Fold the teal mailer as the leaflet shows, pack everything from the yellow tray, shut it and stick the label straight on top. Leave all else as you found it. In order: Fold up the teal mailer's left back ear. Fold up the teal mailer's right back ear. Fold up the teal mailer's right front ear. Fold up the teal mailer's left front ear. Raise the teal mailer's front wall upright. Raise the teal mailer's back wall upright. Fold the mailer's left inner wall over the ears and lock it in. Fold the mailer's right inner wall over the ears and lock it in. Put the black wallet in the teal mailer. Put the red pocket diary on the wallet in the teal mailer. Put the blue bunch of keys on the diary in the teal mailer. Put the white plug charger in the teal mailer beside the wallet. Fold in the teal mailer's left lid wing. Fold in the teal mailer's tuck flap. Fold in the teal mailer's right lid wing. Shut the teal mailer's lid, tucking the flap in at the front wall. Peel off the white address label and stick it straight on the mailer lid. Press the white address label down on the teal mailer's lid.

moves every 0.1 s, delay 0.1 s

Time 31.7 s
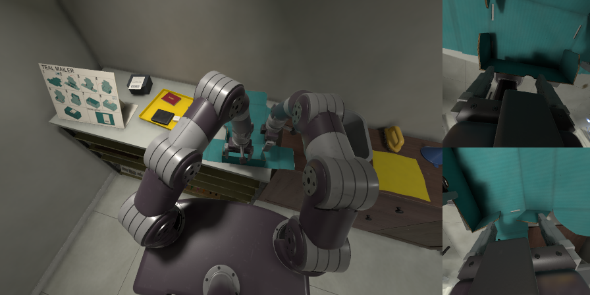C559 R553685370497600506512494599075e553575321 L519687350500600501599500487092e498567325 E509559

R499521486
R500518494
R501516499495500501500
hold
hold
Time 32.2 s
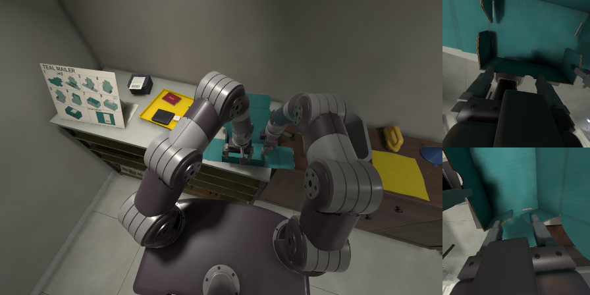C558 R552686365497600505513496599064e553575321 L519687351500600501599500487092e499568327 E509559

R501503500
R502492504495500501530
R503486517
R504486527
R505494534
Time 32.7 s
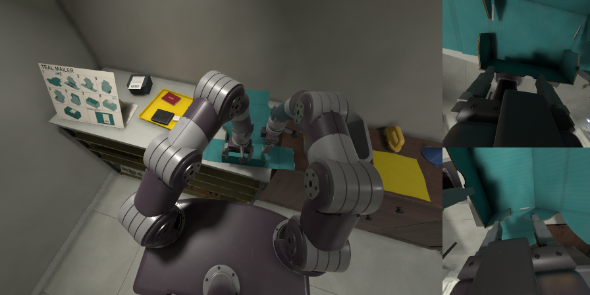C559 R553683366497600501513499599066e553574319 L519686350500600501599500487092e498567324 E509559

R505500536
R503502524
hold
hold
hold
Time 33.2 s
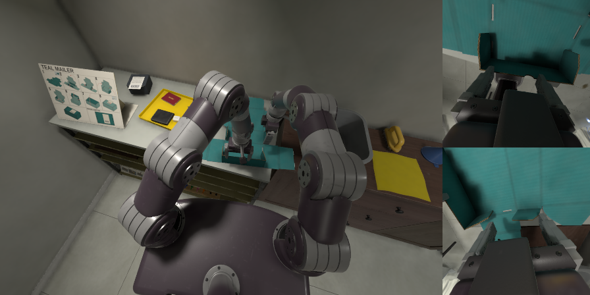C559 R554682380497600500513501599094e554581326 L519687350500600501599500487092e498567324 E509559

hold
hold
R502513512503500500500
R503526521506500500500
R502532516507501499500
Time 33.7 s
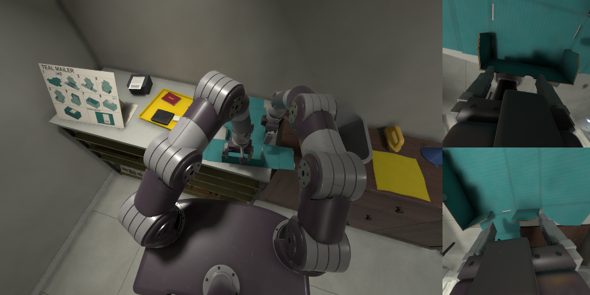C559 R555684382497600502513499599094e554583327 L519687350500600501599500487092e498567325 E509559

R500529505507501499500
R498514492
R498497482500500500500
R497484478495500501500
R497482474490500501500
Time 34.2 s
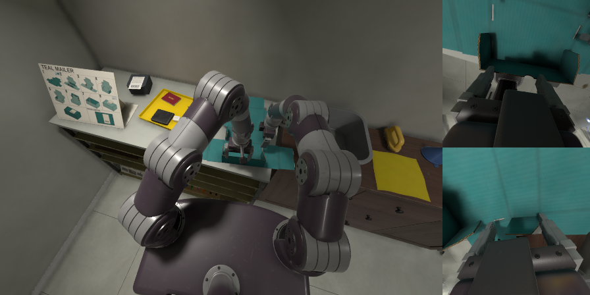C559 R554693382498599510514491599094e554587327 L519687350500600501599500487092e498567324 E509559

R496486470488500501500
R496492468489500502484
R497500472494500501500
R498508478499500500492
R498513484502500500500
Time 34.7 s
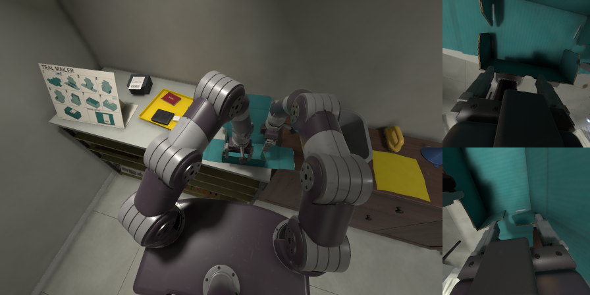C559 R553686369496600497513504599079e553578323 L519687350500600501599500487092e498567325 E509559

R499515487502500500500
R499514491500500500500
hold
hold
R500512496 L499492500
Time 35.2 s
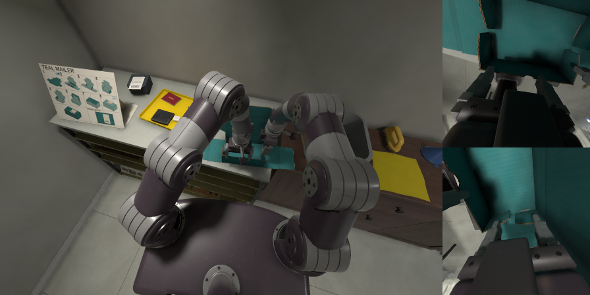C559 R552687366497600503513498599068e553576321 L519687350500600501599500487092e498567325 E509559

R501511499 L493476501500500501460
L475475509500500501460
L455489515500500502460
R500511498 L444500519500500502460
L442506521500500503460
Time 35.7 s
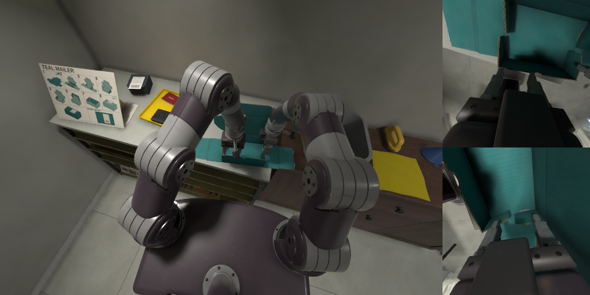C559 R552687366497600502513498599070e553576321 L508679354499600501599501487041e490561325 E509559

L443510523
L445514525500500503500
L446515527501500503500
L447517528501500503500
L450521526501500503500
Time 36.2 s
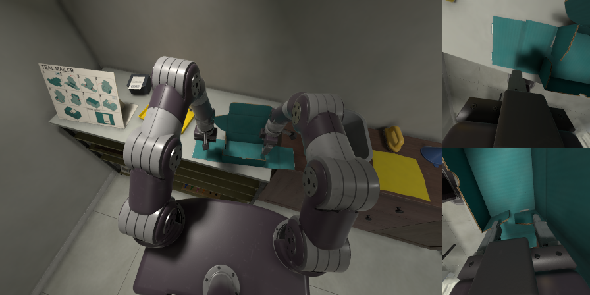C559 R552687366497600503513498599070e553576321 L479685366496600500599504487000e473565335 E509559

L455527524501500503500
L470535516501500503500
L487539507
L497530502501500502500
L501517500
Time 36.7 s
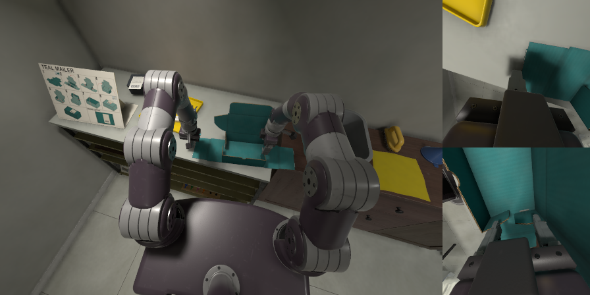C559 R553687366497600503513498599070e553576320 L460699375493600501599507487000e462580345 E509559

L505508500
L508503500
L509502500
L508501499
L506499499
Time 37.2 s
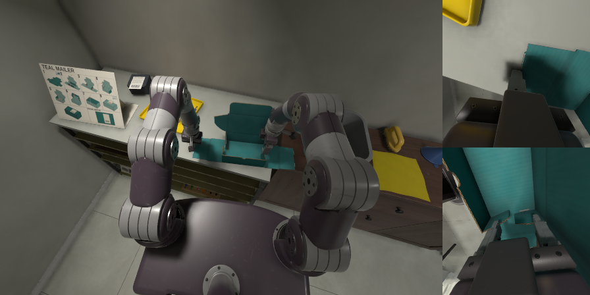C559 R553687366498600503514498599070e553576321 L462706375491600501599509487000e464584346 E509559

L505496500
L506490500500500498500
L508484499499500496500
L510482499499500492500
L512482499498500487500
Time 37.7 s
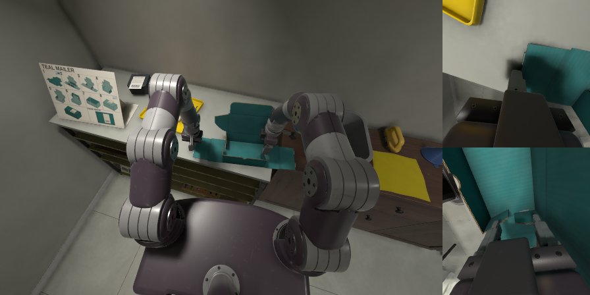C559 R553687366498600503514498599070e554576321 L463702374492600501599508487000e465581345 E509559

L514483498497500480500
L517485498497500474500
L519489499500501470500
L519492501504502468500
L519500502506502471500
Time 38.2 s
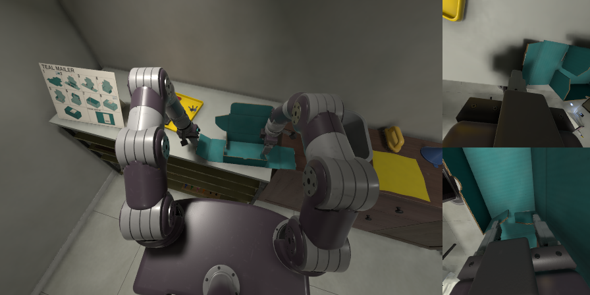C559 R553687366497600502513498599070e554576321 L469693374529596498595471487000e454576343 E509559

L518509502506502476500
L517517502503502485500
L514516501501501493500
L516499499501500498500
L521482498501500501500
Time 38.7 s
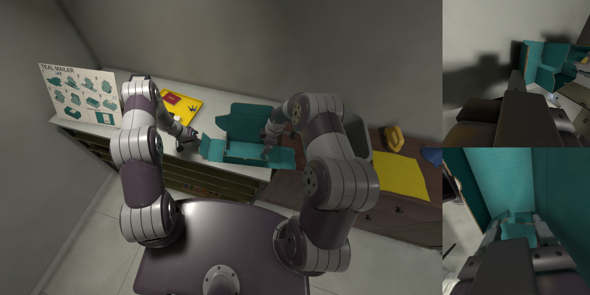C559 R553687366497600503513498599070e553576321 L476697374560580503579441481000e445587345 E509559

L526472497
L527470497501500502536
L525478498500499502500
L522487499500500502540
L520494499500500502540
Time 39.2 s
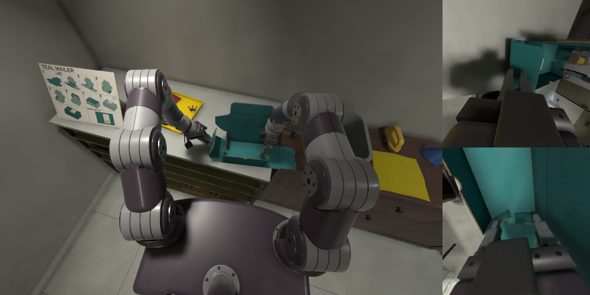C559 R552687366497600503513498599070e553576321 L487685373557582504581444481030e454575341 E509559

L517498500500500501532
L511501500500500501500
hold
hold
hold
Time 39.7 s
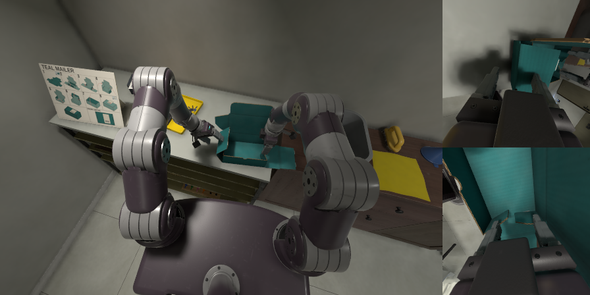C559 R552687366497600503513498599070e553576321 L493684372555583504582446481072e459573340 E509559

L521507496500499501500
L539513492501499503488
L539513493502498510500
L528510496502497518486
L516511499504497524500
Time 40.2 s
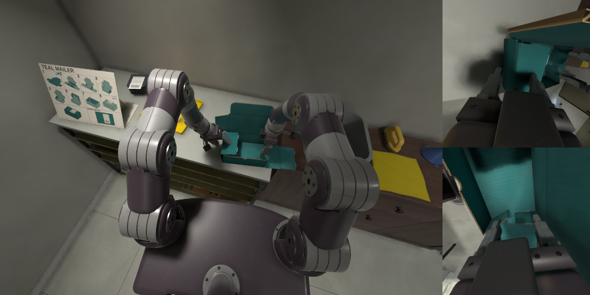C559 R552687366497600503513498599070e553576321 L504688370550586506586452482060e470574338 E509559

L508514502507496526493
L504516505511496520500
L502516506514497513490
L498515505515497509500
L498515505515497507500
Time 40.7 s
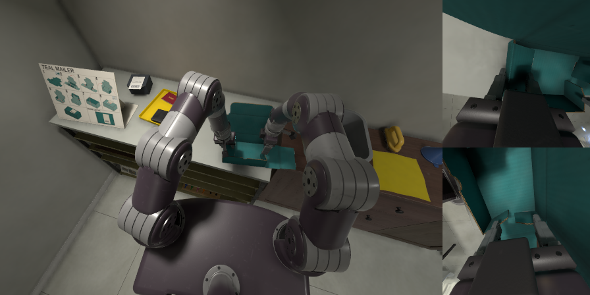C559 R552687366497600503513498599070e552576321 L508694371516597520598487485043e487574333 E509559

L497513506515497506490
L495509507516499506500
L496507507516500506490
L494503507513500509480
L493501505510500512500
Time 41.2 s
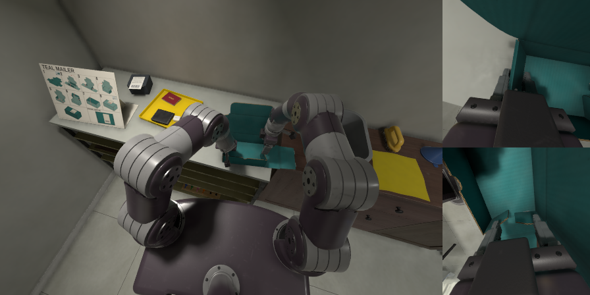C559 R552687367497600503513498599070e553576322 L506699374503587550599504487030e487586320 E509559

L495500504507500512500
L496500504505499510500
hold
hold
hold
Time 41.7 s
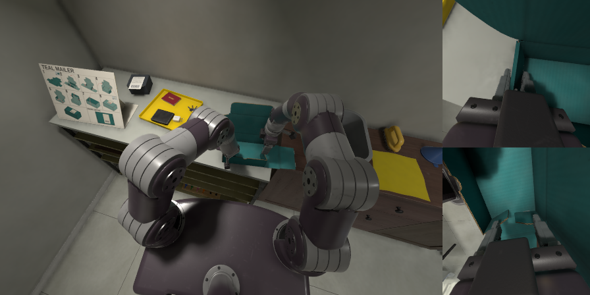C559 R552687366497600503513498599070e552576321 L504698375494582557597517486026e491587320 E509559

hold
hold
hold
L500503502502499504510
L500506502502499504505
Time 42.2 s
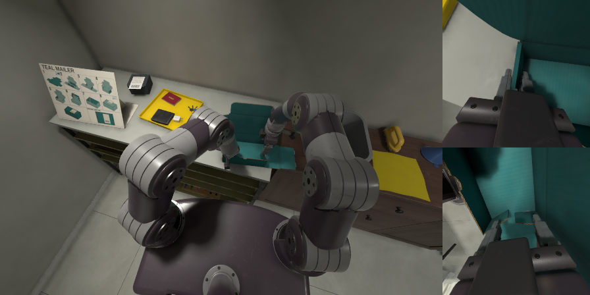C559 R552687366497600503513498599069e553576321 L503698375493581558598518487022e491587319 E509559

L501509502502499503500
L500512501
L499517501
L499522501
L500522501500500501508
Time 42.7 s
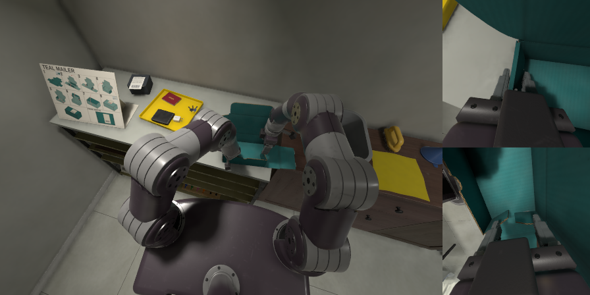C558 R552687367497600503513498599070e553577322 L504700376491580559597520488031e493590321 E509559

L500519502502501500508
hold
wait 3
L499519503
L499521503
hold
